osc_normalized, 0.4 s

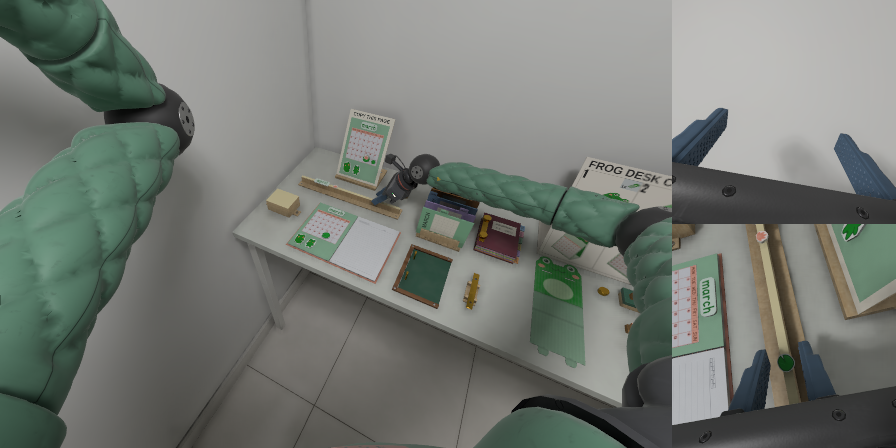R 857 -323 46, 39 47 -79, 77 -64 0, 31. L 472 376 999, 59 74 32, 73 -30 -62, 110. Base. Head -12 47. Camera 142 -22 749, 66 -14 -74, -21 -98 0

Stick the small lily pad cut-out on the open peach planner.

[0.000, 0.001, -0.016, 0.000, 0.000, 0.000, 0.44, 0.000, 0.000, 0.000, 0.000, 0.000, 0.000, -1.00, 0.000, 0.000, 0.000, 0.000, 0.000]
